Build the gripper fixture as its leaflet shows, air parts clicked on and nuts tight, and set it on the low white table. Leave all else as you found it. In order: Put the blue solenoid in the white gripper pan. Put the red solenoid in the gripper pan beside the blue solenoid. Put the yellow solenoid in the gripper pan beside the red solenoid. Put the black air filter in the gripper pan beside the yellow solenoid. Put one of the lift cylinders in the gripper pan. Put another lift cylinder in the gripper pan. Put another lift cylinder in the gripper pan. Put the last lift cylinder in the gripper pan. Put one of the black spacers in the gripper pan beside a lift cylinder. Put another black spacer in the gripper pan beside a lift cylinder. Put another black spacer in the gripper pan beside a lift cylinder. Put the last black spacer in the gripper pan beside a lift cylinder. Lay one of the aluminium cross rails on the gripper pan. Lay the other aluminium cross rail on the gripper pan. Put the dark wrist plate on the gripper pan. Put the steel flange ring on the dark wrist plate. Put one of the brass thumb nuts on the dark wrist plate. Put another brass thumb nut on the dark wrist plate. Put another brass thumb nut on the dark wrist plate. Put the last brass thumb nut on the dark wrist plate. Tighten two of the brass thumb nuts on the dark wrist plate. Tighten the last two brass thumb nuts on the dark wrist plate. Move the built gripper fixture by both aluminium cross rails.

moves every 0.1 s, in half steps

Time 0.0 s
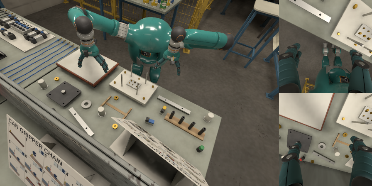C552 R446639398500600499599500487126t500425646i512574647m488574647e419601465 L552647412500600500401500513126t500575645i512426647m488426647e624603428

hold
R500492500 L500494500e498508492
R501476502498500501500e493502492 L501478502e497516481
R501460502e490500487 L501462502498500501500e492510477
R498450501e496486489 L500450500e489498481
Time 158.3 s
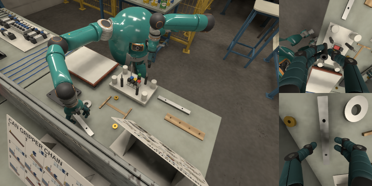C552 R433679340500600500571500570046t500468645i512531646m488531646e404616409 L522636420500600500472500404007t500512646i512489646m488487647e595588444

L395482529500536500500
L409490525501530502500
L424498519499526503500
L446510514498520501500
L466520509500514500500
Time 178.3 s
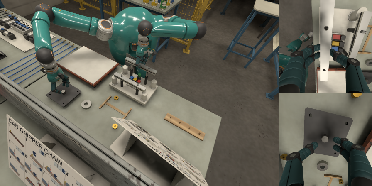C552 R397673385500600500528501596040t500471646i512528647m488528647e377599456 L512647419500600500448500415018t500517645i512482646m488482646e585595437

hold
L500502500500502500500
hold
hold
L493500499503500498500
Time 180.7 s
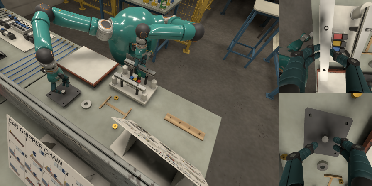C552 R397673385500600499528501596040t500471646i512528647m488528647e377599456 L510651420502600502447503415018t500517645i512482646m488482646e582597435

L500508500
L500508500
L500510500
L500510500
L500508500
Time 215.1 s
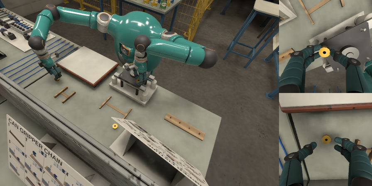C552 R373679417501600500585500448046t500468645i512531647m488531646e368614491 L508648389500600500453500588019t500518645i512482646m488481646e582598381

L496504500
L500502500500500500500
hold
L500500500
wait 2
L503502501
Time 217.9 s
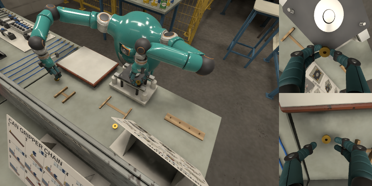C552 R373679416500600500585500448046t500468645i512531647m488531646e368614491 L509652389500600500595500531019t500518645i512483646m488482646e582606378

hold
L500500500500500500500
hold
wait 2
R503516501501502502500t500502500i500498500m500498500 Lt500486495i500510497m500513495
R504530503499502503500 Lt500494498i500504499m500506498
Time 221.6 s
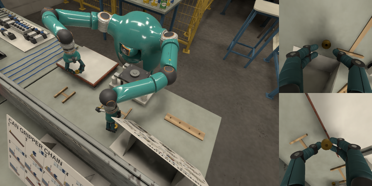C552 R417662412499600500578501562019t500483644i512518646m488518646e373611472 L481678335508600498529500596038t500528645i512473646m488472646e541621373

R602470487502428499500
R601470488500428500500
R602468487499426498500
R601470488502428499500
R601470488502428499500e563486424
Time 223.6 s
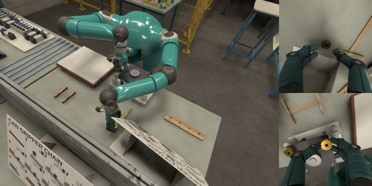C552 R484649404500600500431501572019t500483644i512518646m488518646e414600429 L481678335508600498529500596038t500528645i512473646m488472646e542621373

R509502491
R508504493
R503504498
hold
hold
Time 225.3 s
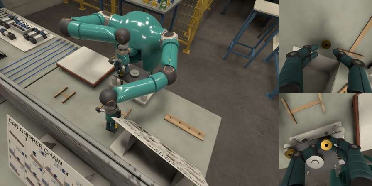C552 R486651403500600499431501573019t500483644i512518646m488518646e416601428 L481678335508600498529500596038t500528645i512473646m488472646e542621373

R500508500
R499508503
R499510503
R500500500
hold
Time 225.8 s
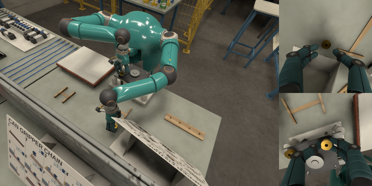C552 R486651403500600499431501573019t500483644i512518646m488518646e416601428 L481678335508600498529499596038t500528645i512473646m488472646e542621373

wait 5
R500502500
R500504500
R500506500
hold
R500506500
hold
R500502500
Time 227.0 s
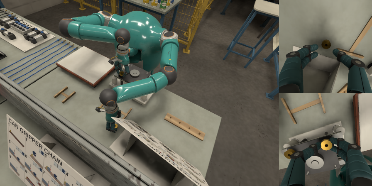C552 R486651403500600499431501573019t500483644i512518646m488518646e416601428 L481678335508600498529500596038t500528645i512473646m488472646e542621373

R498502501
R501502502
R503500501
R502500499
R501500497
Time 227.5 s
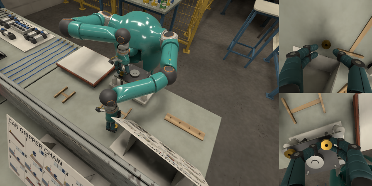C552 R486651403500600499431501573019t500483644i512518646m488518646e416601428 L481678335508600498529500596038t500528645i512473646m488472646e542621373

R498498497
R498500497
R499504498
R500506500
R500508500
hold
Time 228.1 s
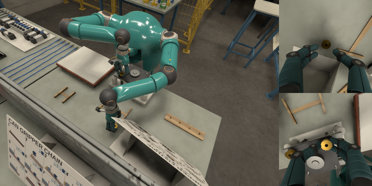C552 R486651402500600499431501573019t500483644i512518646m488518646e416602428 L481678335508600498529500596038t500528645i512473646m488472646e542621373

R499506503
R497504504
R498504501
hold
R500506500
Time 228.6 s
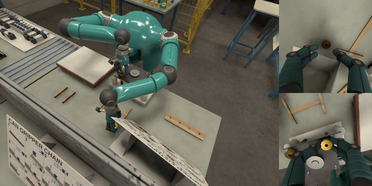C552 R486651403500600499431501573019t500483644i512518646m488518646e416602428 L481678335508600498529500596038t500528645i512473646m488472646e542621373

hold
R498508501
R498506501
R498504505
R499504503
hold
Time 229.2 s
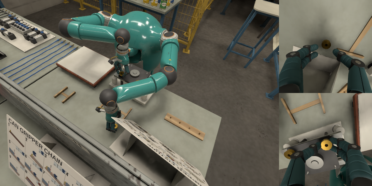C552 R486651403500600499431501573019t500483644i512518646m488518646e416602428 L481678335508600498529500596038t500528645i512473646m488472646e542621373

R500504500
R500504500
R501504497
R501504497
R500506500
R500508500
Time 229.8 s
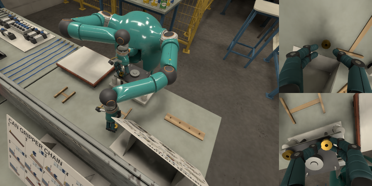C552 R486652403500600499431501573019t500483644i512518646m488518646e415602428 L481678335508600498529500596038t500528645i512473646m488472646e542621373

hold
R499508498
hold
R500508500503500501500
R500506500
R500506500501500502500
R500500500500500500500
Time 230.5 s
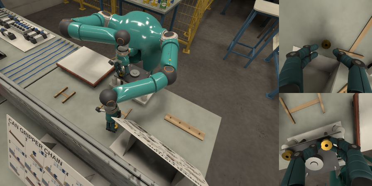C552 R486652403499600500431500573019t500483644i512518646m488518646e416602428 L481678335508600498529500596038t500528645i512473646m488472646e542621373

hold
hold
hold
hold
R500500500499500498500
R500500500499508498500
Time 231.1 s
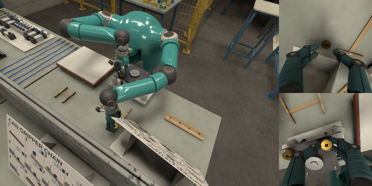C552 R486652403500600500432501573019t500483644i512518646m488518646e415602428 L481678335508600498529500596038t500528645i512473646m488472646e542621373

R499500498497548499500
R499500498497592499500
R499500498497612499500
R497500499498614501500
R498500501498616501500
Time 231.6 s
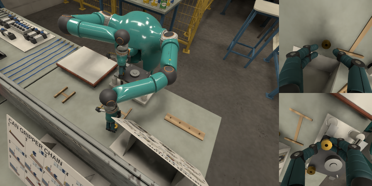C552 R485652403499600499514501599019t500483644i512518646m488518646e416598429 L481678335508600498529500596038t500528645i512473646m488472646e542621373

R498500501497616499500
R498500501497616499500
R500500500497608499500e503474510
R500500500498566501500
R500500500500522500500
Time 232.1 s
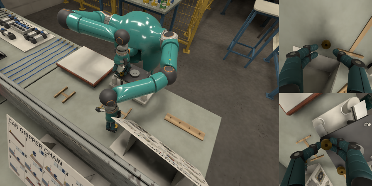C552 R485652403499600499583501555019t500482645i512518646m488518646e416592431 L481678335508600498529500596038t500528645i512473646m488472646e542621373

hold
hold
Rt500509497i500492497m500494498 L498514505502500508500t500498500i500501500m500501500
Rt500499500i500499500m500499500 L496528509503500514500t500495499i500503500m500504500
Rt500498500i500501500m500501500 L497536506503500510500t500499500i500501500m500501500
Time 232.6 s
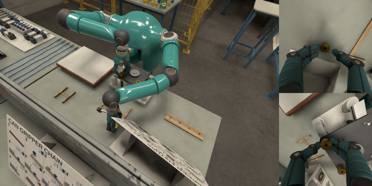C552 R485652403499600500584501555021t500481645i512519646m488519646e416592431 L480682336502600500529500596034t500525645i512475646m488474646e545623372

Rt500498500i500503500m500503500 L498532501501500506500t500501500
Rt500497500i500504500m500504500 L498524501i500499501
Rt500494500i500507500m500507500 L500514500
Rt500494500i500507500m500507500
Rt500495500i500505500m500505500 Li500499500
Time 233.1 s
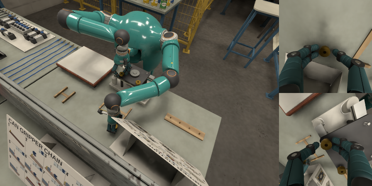C552 R485652403499600500583501555035t500474645i512526646m488526646e416592432 L480686336500600500529501596036t500527645i512474646m488474646e546626372

R500502500i500502500
hold
R500498500t500495500i500504500m500504500 Lt500497500i500503500m500504500
R500482500 L500506500t500489500i500511500m500511500
R496466500 L500506500502500499500
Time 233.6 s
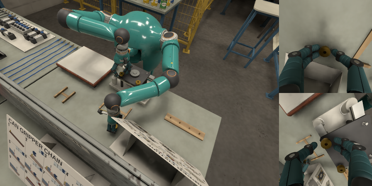C552 R485650403499600500583501555044t500469645i512530646m488530646e416591432 L480686336500600500529500596026t500522645i512479646m488479646e546626372

R477456496 Lt500489500i500511500m500511500
R456454495 L503508501t500496498i500503499m500502499
R425468493 Lt500489495i500508496m500507497
R399488492 Lt500483492i500513494m500511495
R389500493502500499500 L500508500501498497500
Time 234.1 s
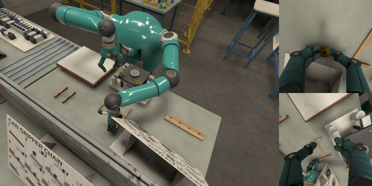C552 R466642402499600499584501555046t500468645i512531646m488531646e405590439 L480686336500600500529500596020t500519644i512481646m488482646e546626372

R389508493 L500504500t500483493i500515495m500513495
R389510490 L501492502
R392510491e445512553 L501476506m500513496
R396512494500500500500 L496462523
R403514494 L490456544
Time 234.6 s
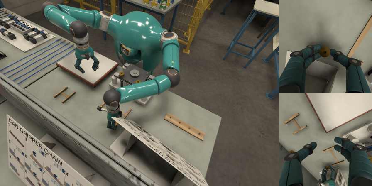C552 R436645399500600500583500555046t500468645i512531646m488531646e387595454 L479681340500600500528500596020t500519644i512481646m488483646e546624372

R419516494 L486452565
R435518495 L486448578
R457524496 L506442581
R476528497 L528434576
R490522499500500500500 L553436555
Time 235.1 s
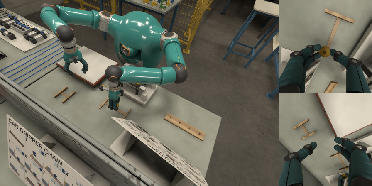C552 R423651398500600500583500555046t500468645i512531646m488531646e381599460 L481665360500600500528500596020t500519644i512481646m488483646e553616372

R497514499 L569442533
L570454516
L564464508
L550472504
L538480502
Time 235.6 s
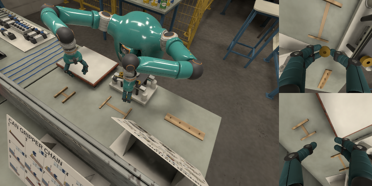C552 R423652398500600500584500555046t500468645i512531646m488531646e381600460 L498654364500600500528500596020t500519644i512481646m488483646e570610374

L523488501
L513492499e509490504
Le506492503
hold
hold
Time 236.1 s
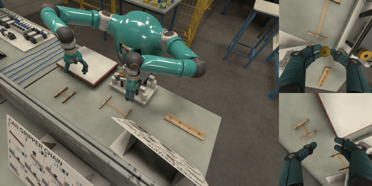C552 R423652398500600500583500555046t500468645i512531646m488531646e381600460 L500653364500600500528500596020t500519644i512481646m488483646e573608375

hold
B500500501
R501500502 B500500508
B500500522
B500499538
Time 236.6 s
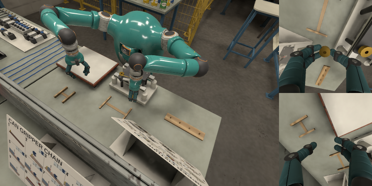C552 R427652394500600500581500559046t500468645i512531646m488531646e382600457 L506653364501600500524499597020t500519644i512481646m488483646e576608377

B500499551
B500499560
B500499567
B500498570
B501498569
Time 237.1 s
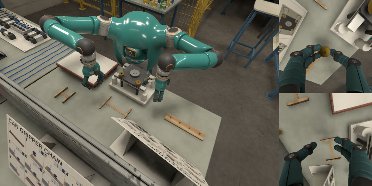C552 R453652378500600500564500577046t500468645i512531646m488531646e393600428 L537653367500600500499500600020t500519644i512481646m488483646e601608396

B501499564
B500499555
B500499543
B500499529
B500500513
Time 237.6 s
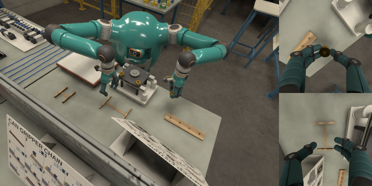C552 R473652370500600500551500586046t500468645i512531646m488531646e407600408 L557653373500600501483500598020t500519644i512481646m488483646e617608415

hold
hold
hold
hold
R490486494499506498500 L495482507500496500500
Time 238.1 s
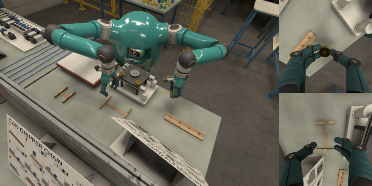C552 R472652370500600500551500586046t500468645i512531646m488531646e407600407 L557652374500600501482499598020t500519644i512481646m488483646e617608415

R474476487498514497500 L485464518500490500500
R443492472495530496500 L461462545500480500500
R412516457493546492500 L437472572500470500500
R396532448492556490500 L424480586500464500500
R392538445491558491500 L421482589500462500500e464468485
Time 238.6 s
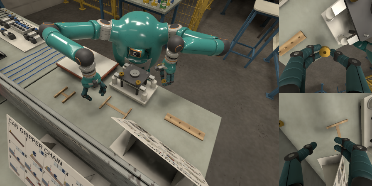C552 R452654359505600494580500560046t500468645i512531646m488531646e397602415 L543645390500600500459500591020t500519644i512481646m488483646e613603414

R393540447487558493500 L427484586500462500500e458462487
R395538446485558494500 L431488582501466502500
R393542447486558496500 L441498571503470501500
R394536445486558496500 L450500558500474500500
R400538448487556498500e489506513 L465514540500480500500
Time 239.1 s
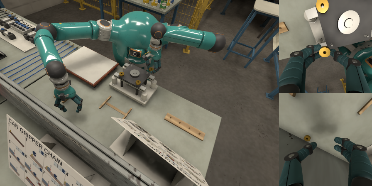C552 R422665344503598480600499509046t500468645i512531646m488531646e388607423 L526643410501600500435501576020t500519644i512481646m488483646e601595409

R409536452487552501500e494506506 L479522523501488502500
R425532459488544502500 L491520509501494502500
R439536468492536502500 L499512503
R458536478494528501500 L500506500
R477534488495518503500 L500502500
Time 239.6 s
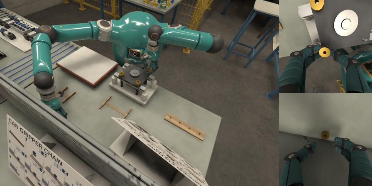C552 R404675334493596473597499474046t500468645i512531646m488531646e387610422 L524647412500600500432500573020t500519644i512481646m488483646e599596408

R492524493497510502500
R499514498
R500506500
hold
hold
hold
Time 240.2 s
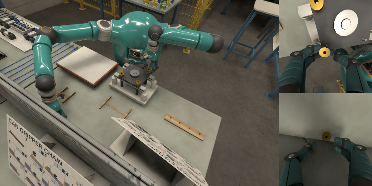C552 R404678334492596472596500471046t500468645i512531646m488531646e388612422 L524647412500600500432500573020t500519644i512481646m488483646e599596408

L495506503
L490512508
L492512507
L497508502
hold
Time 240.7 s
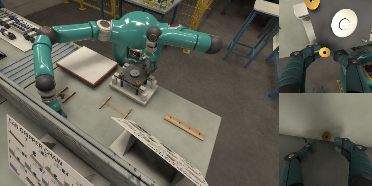C552 R404678334492596472596500471046t500468645i512531646m488531646e387612422 L523649413500600500432500573020t500519644i512481646m488483646e597596407

hold
hold
L500502500501500502500
L500506500
L502508499
L500508500
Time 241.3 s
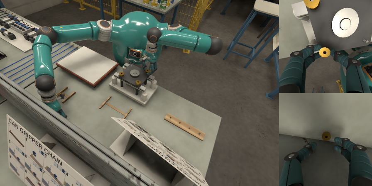C552 R404678334492596472596500471046t500468645i512531646m488531646e387612422 L523651413499600500432499573020t500519644i512481646m488483646e598597407

L500508500
L500508500
L500506500
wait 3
L500504500
L500506500
hold
hold
L500504500
L500502500
hold
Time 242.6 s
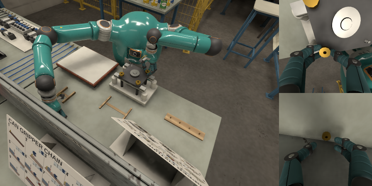C552 R404678334492596472596500471046t500468645i512531646m488531646e388612422 L523652413500600500432500573020t500519645i512482646m488483646e598598407

L502500499
L499500498
hold
L499504498
hold
L499506498
hold
L499502498
L497502499
L496502500
L496500500
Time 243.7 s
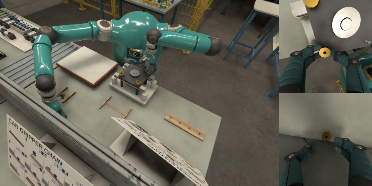C552 R404678334492596472596500471046t500468645i512531646m488531646e388612422 L523652413500600500432500573019t500519644i512482646m488483646e597598406

L500500500
hold
L500504500
hold
L500506500
L498506501
L500504504
L502502503
hold
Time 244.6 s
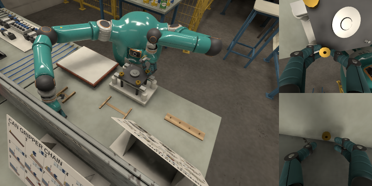C552 R404678334492596472596500471046t500468645i512531646m488531646e387612422 L523652413499600500432500573019t500519645i512482646m488483646e598598407

L504500503
hold
L504502503
L504504503
L501506502
hold
L503508501
hold
L503506501
L503504498
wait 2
L502504499
L502506499
hold
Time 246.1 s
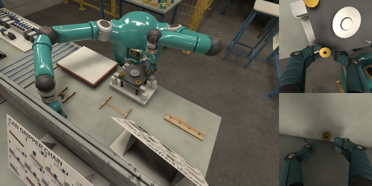C552 R404678334492596472596500471046t500468645i512531646m488531646e388612422 L523652413499600500432499573019t500519645i512482646m488483646e598599407

hold
L502504495
hold
L500502496
L500500496
L499502498
L499504498
hold
L500506500
